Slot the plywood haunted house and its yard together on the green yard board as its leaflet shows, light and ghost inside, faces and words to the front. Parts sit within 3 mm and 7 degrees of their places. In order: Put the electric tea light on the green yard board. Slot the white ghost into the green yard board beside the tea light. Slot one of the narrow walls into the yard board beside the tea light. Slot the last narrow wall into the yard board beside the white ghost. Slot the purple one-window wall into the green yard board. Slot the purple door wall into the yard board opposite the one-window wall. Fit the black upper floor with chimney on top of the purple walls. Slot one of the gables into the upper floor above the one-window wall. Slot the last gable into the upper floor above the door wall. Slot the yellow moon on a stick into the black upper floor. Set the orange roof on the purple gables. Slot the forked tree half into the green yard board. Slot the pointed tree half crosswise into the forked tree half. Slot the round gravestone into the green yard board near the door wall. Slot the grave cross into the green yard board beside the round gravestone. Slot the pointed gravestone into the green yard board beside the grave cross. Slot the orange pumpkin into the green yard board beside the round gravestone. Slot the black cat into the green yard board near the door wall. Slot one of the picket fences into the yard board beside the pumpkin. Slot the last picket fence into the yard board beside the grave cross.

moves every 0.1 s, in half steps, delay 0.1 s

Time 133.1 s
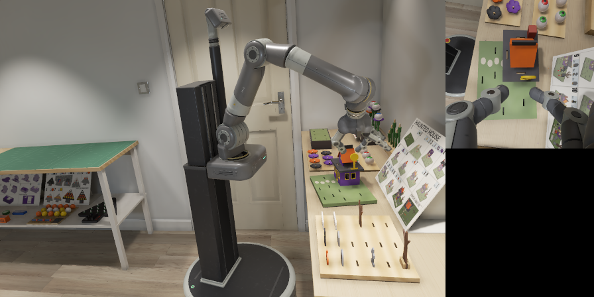C519 R611619544509591539599496486025t500474676i530622660m500522678r470624657e535520576

R476524403470506501500t500508498i500501499m500488496r500497503
R474524402471506502500t500503500i500503497m500497500r500501500
R474524402471506502500
R475526400469506503500t500502501m500501502r500501499
R476524403469506503500t500505498i500503497m500492497r500499501
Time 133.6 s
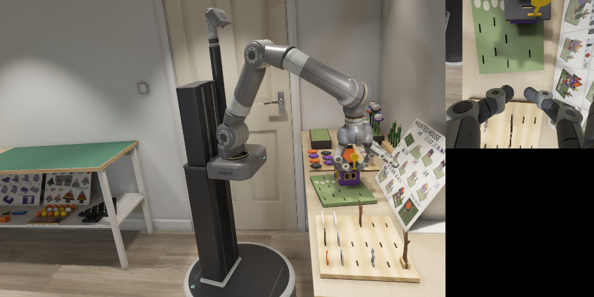C519 R604626516509599513598494482015t500479675i530621661m500517678r470624658e535521574

R478524403471506504500t500515495i500499500m500477490r500496503
R478526403471506504500t500502500i500504496m500497499r500501499
R478530408471504504500t500506499i500502498m500493498r500499501
R484538431478502502500t500496503i500509492m500511505r500503497
R491544458487502501500t500496502
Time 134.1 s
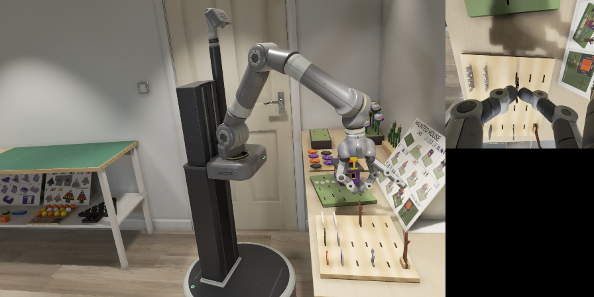C519 R598633492505599491598493479000t500485674i530618663m500507674r470623659e538524570

R495532481
hold
Ri500503497m500502500r500503497
Rr500503497
R502502501r500503497
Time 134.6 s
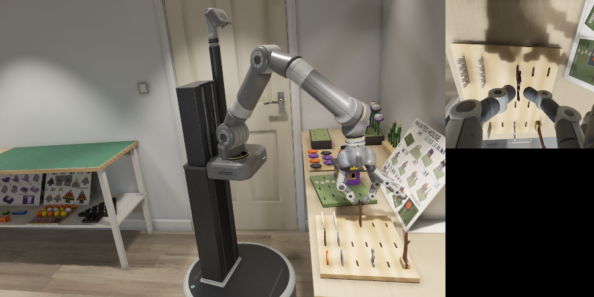C519 R597638488505599487597492479012t500481676i530623658m500516678r470619662e540526568

R500512500498500499500r500503497
R500522500r500503497
R501526498r500503497
R500524496
R499514497r500505496
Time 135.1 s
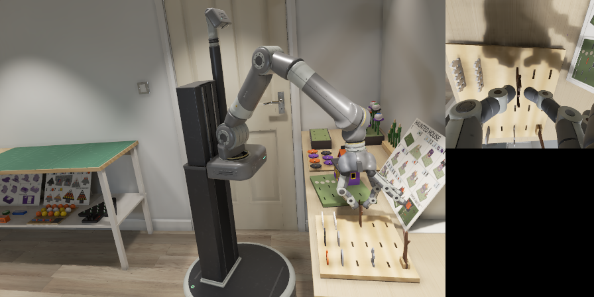C519 R597643488505599486597492479012t500481676i530623659m500517678r470616665e542527567

hold
hold
Rr500505496
Rt500504500i500502498m500496500r500505496
R500504500t500505500m500495500
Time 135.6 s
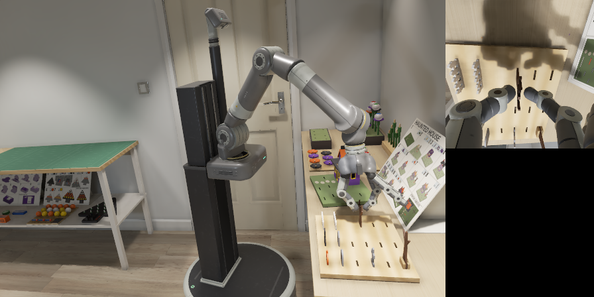C519 R597644488505599486597492479011t500481676i530622659m500516678r470623659e542527566

R500506500t500505500m500495500
Rt500505500m500495500
Rt500505500m500495500
R500500500t500505500m500495500
Rt500504498i500502498m500493497r500501499
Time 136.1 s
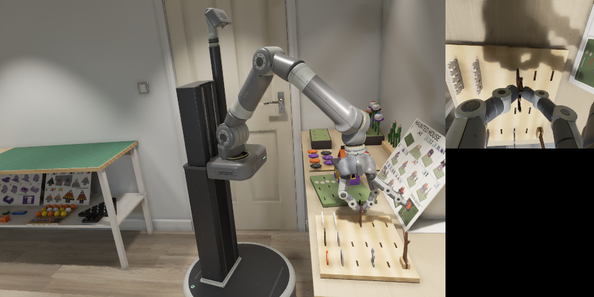C519 R597644488505599486597492479001t500487676i530622660m500511679r470623659e542527566

R500490500t500509495i500498501m500485492r500497502
R500480500t500512493i500494505m500479488r500493506
R500472500i500493506m500481490r500491507
R500470504t500513494i500494504m500480490r500493505
R508468523500498500500i500495503m500480491r500494504
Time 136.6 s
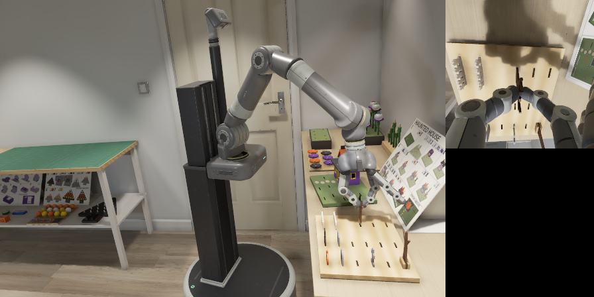C519 R597639488505599486597492479000t500488675i530612667m500509677r470612667e540526568

R517470545500496500500i500495503r500494504
R527480573500494500500i500493504r500494504
R535492591502492501500i500492505r500494504
R539498599502492501500
R541498600500492500500i500494503r500498501
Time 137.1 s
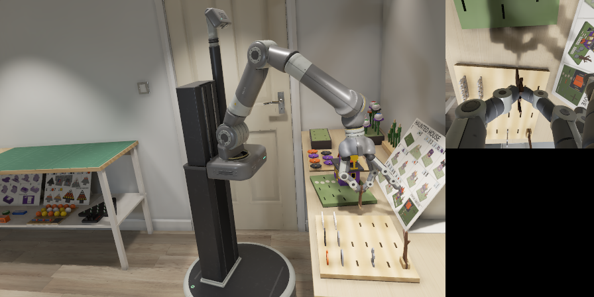C519 R605635508506599487598492485000t500488675i530603673m500509678r470604672e538520578

R539498599499492502500
R539498599502492501500
R539498599502492501500i500497501r500499500
R535500593502492501500
R525520563502494501500i500497501m500480490r500497501
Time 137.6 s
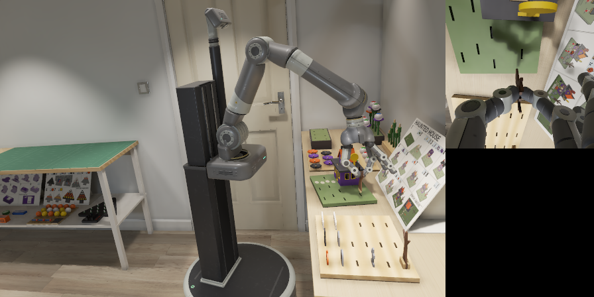C519 R616634535507599487599492492000t500488675i530597675m500509678r470602673e537517588

R513538527i500498501r500496502
R504534506r500495502
R500514500
R500504500t500512495r500496501
R500502500
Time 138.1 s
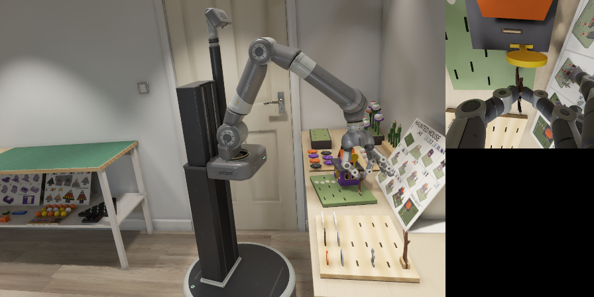C519 R618640539507599488600493493000t500488675i530595676m500509678r470597675e540519588

hold
hold
R498502499500498496500
R498504499499498491500
R497504501
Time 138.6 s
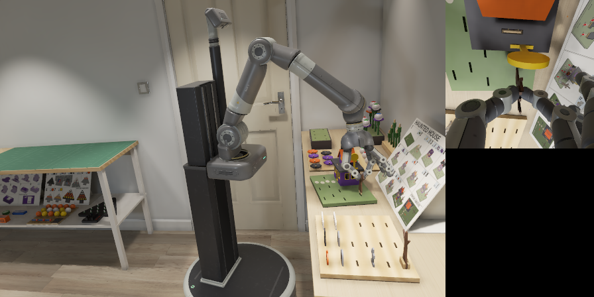C519 R618641539509599488599490494000t500488675i530595676m500509678r470595676e540519588

R499504502499500497500
R500506500
R498508499
R500512500
R500514500
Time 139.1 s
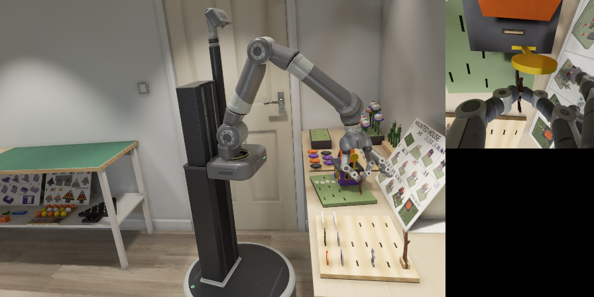C519 R617643539511598487599488494000t500488675i530595676m500509678r470595676e539518588

R500510500
R500506500
R500504500
hold
hold
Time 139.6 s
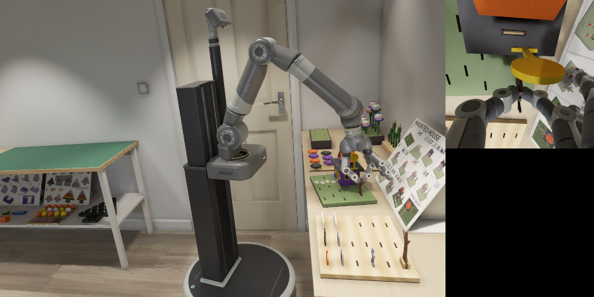C519 R617645539511599487599488494000t500488675i530595676m500509678r470595676e540519588

Rt500509496m500485493
R500502500t500503499m500495498
R500500500t500499500m500501500
Rt500498500m500502500
R500498500t500496500m500503500
R500494500t500496500m500503500
R499474504t500495500i500514492m500505500r500513493
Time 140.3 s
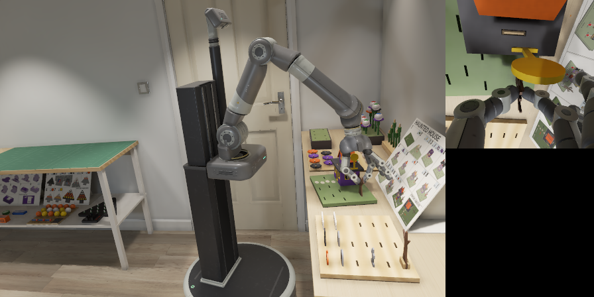C519 R617645539511599487599488494003t500486675i530595676m500512678r470595676e540519588

R497454503i500517491m500504500r500520489
R496438488499500502500i500520488m500502500
R496436466497502501500i500516489r500517489
R494458433495504502500i500513490r500511492
R491482406495504502500r500508493
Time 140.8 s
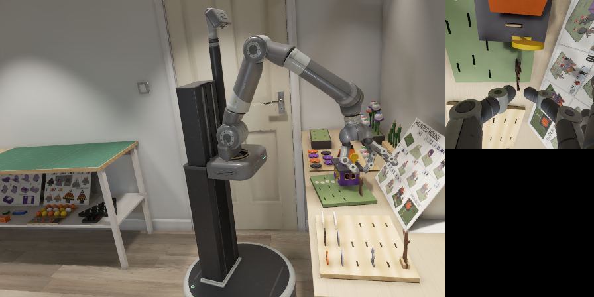C519 R616631534511598485599488494012t500481675i530618663m500517678r470619662e535516589

R491496396495504502500i500505496r500503497
R489496395493506502500r500505496
R489492397491506501500r500505496
R489494395491504501500
R489496395490504503500
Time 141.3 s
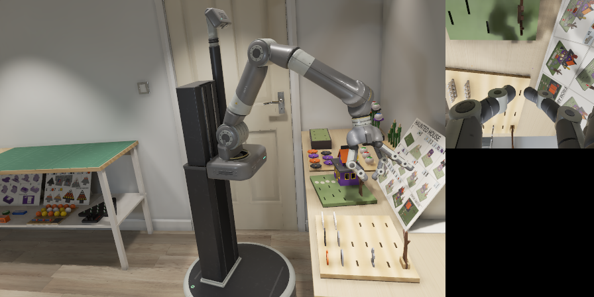C519 R613629506508597479599490490012t500481675i530624658m500517678r470624657e541522578

R489494395492506503500
R491492396493506502500
R489494395491504501500
R489494395491504501500r500502498
R491494396491504501500
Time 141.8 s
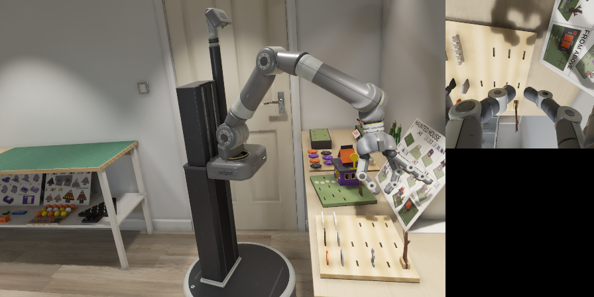C519 R610627476504596472599492486012t500481675i530624658m500517678r470623658e547531565

R491494396491504501500
R491494398491506501500
R491494398491506501500
R490500399493504502500
R492516422493502502500
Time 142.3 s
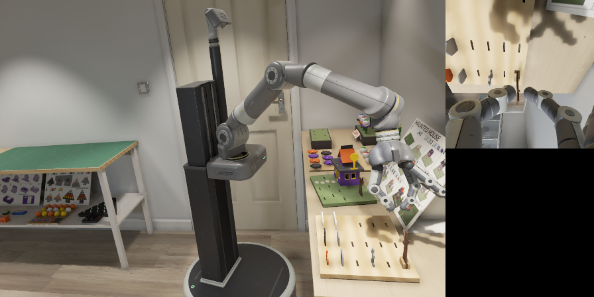C519 R607625447501594466598492482012t500481675i530624658m500517678r470623659e552546549

R494530448
R497522475
R499508491498500499500
hold
R501500503
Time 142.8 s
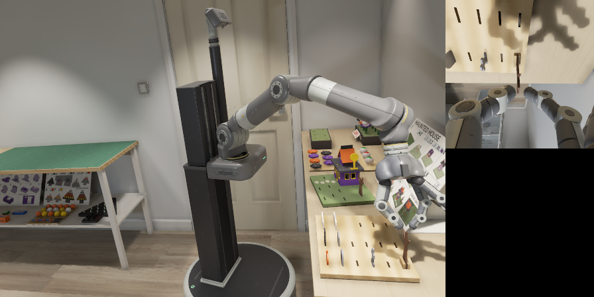C519 R606630437500593464598493481012t500481675i530624658m500517678r470623659e553552544

hold
hold
R501510498498500499500
R500522496
R498526493
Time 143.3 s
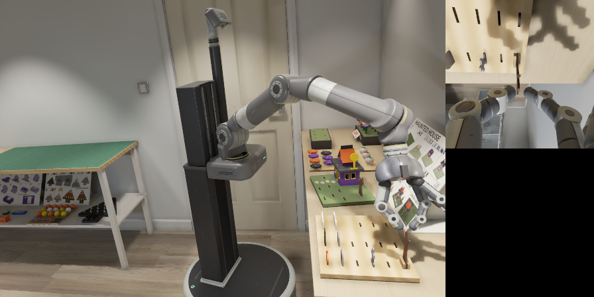C519 R606632437500593463598492481012t500481675i530624658m500517678r470623659e553552545

R499522491
R500512496
hold
hold
hold
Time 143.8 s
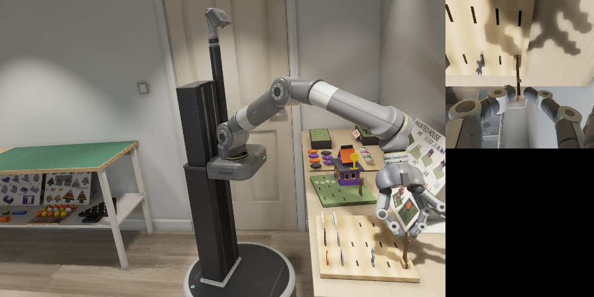C519 R606635436500593463598492481012t500481675i530624658m500517678r470623659e553554543

R499504497t500503500m500496500r500502498
R499506497t500504500m500495500
R499504497m500495500
Rt500504500m500495500
R500500500t500504500m500495500
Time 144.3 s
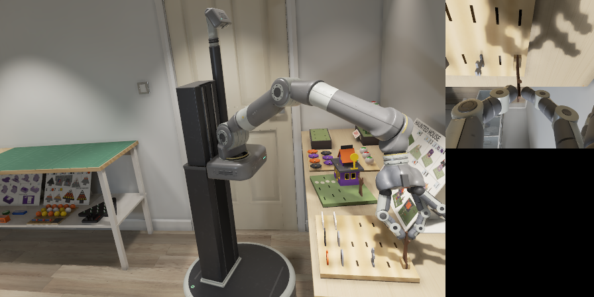C519 R605636435500593463598492481004t500485675i530624658m500512678r470622659e553555543

R500498500t500504501m500495500
R500486500t500502499m500495498r500502498
R500472500t500506497i500498502m500488494r500499500
R500466500t500511494i500494505m500481490r500495504
R500468504500502500500t500512494i500490508m500481490r500493506
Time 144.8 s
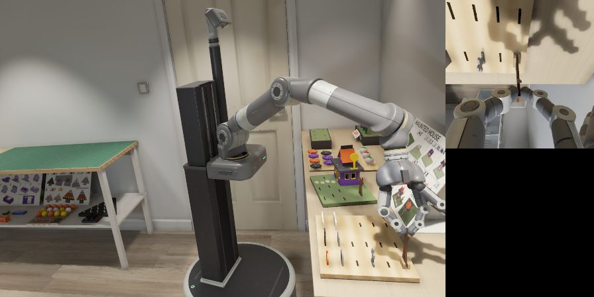C519 R606631435500593463598492481000t500487675i530622660m500509678r470617663e553554543

R502466527499510502500t500513494i500491507m500480490r500494505
R508464552499518502500i500492506r500495503
R513472582500528500500t500512495i500492505r500496503
R515482598500538500500i500492505r500498501
R517484605501542503500i500493504r500501499
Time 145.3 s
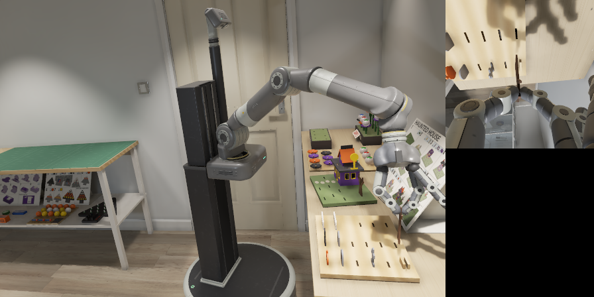C519 R608624452493593463592492461000t500487675i530608670m500509678r470608670e556544556

R516484607502544501500i500493504
R514486606502544501500i500493504r500497502
R514484606501544503500i500494503r500495503
R518486608501542503500
R517486610502542501500
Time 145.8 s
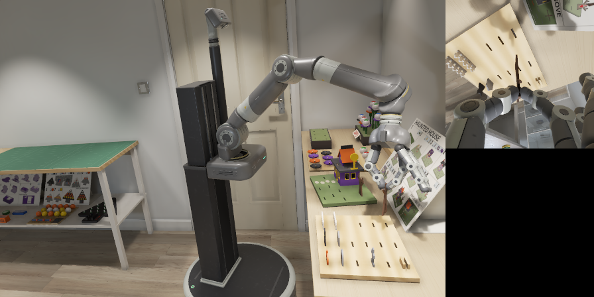C519 R612620478480593468571491430000t500487675i530599675m500509678r470605672e560538571

R514486608502544501500i500497501r500498501e520496553
R514484606503544503500e519500550
R518486608503544503500
R517486605502544501500i500498501r500498501
R514486606502542501500
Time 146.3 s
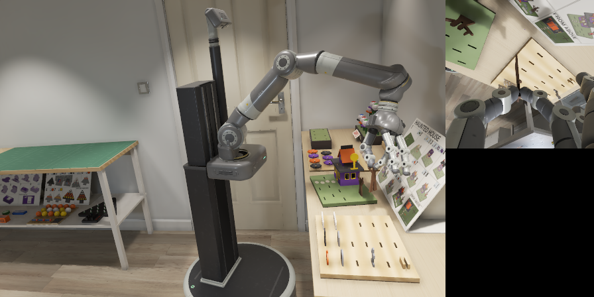C519 R616615511469593481534492406000t500487675i530596676m500509678r470602673e564535588

R514484606502542501500
R517486605502544501500
R513490599502540501500r500498501
R503512570503528503500
R492532538503516503500
